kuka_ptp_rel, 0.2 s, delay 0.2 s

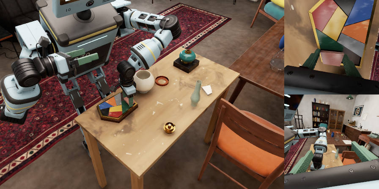R joints 90 40 -14 104 -56 73 -44, 470 -167 1260, 4 100 -7, 94 -2 34, 110. L joints 129 17 -114 114 -89 66 -6, 397 39 836, 0 0 -100, -98 19 0, 64. Torso joints 386. Base. Camera 1126 -442 1725, -56 45 -70, 62 78 0

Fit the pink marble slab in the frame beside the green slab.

L: PTP_REL {A1 -0.38, A2 -0.11, A3 -0.23, A4 -0.11, A5 -0.46, A6 -0.20, A7 0.16}
L: GRIP(54.1)
